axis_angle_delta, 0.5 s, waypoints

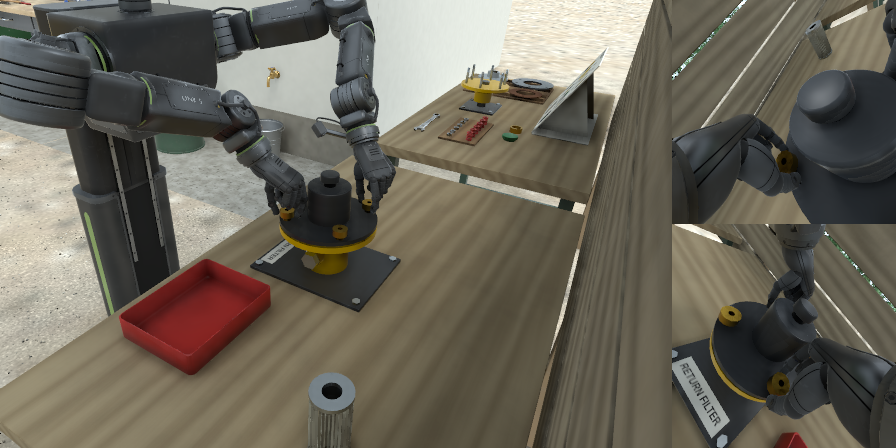R 451 -55 137, -1 0 -100, 95 32 -1, 17, tips 14 19 104, 14 61 105, 5 38 53, -8 35 47, -18 35 43. L 562 60 137, -2 2 -100, -87 50 2, 18, tips 12 -19 104, 13 -61 106, 6 -37 53, -8 -34 48, -19 -34 43. Base. Camera 906 -681 572, -42 75 -51, 86 51 4

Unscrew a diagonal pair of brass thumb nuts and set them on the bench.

right position: 0.2 0.1 0.1; rotation: -0.01 -0.01 -1.00 60.2; gripper: 1.7; thumb: -0.1 0.1 0.0; index: -0.1 -0.2 0.0; middle: 0.0 -0.1 0.8; ring: 0.0 -0.1 0.7; little: 0.0 -0.2 0.6
left position: 0.3 0.1 0.1; rotation: -0.02 0.00 -1.00 59.8; gripper: 1.7; thumb: 0.1 -0.2 0.0; index: 0.0 0.3 0.0; middle: 0.0 0.1 0.9; ring: 0.0 0.0 0.6; little: 0.1 0.1 0.6
base: 0.0 0.0 0.0
